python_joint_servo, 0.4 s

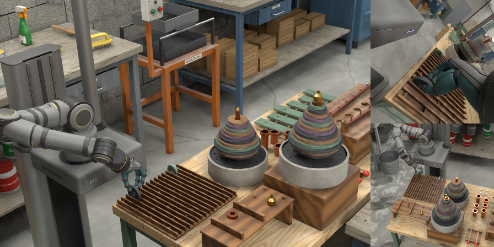R joints 96 76 87 135 -47 58 -66, 316 11 65, 0 0 -100, 0 100 0, 20, tips 13 23 104, 18 56 105, 4 56 105. Torso joints 579. Base. Camera 1501 -949 1089, -62 63 -47, 73 68 -4
arm.servo_j([1.672, 1.321, 1.515, 2.352, -0.827, 1.014, -1.149])
arm.gripper.move(0.020)
arm.move_thumb(0.013, 0.023, 0.104)
arm.move_index(0.018, 0.056, 0.105)
arm.move_middle(0.004, 0.056, 0.105)
torso.move(0.579)
base.move(0.000, 0.000, 0.000)

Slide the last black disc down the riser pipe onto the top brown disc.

arm.servo_j([1.666, 1.323, 1.494, 2.355, -0.843, 0.997, -1.152])
arm.gripper.move(0.007)
arm.move_thumb(0.013, 0.029, 0.105)
arm.move_index(0.018, 0.047, 0.105)
arm.move_middle(0.004, 0.047, 0.105)
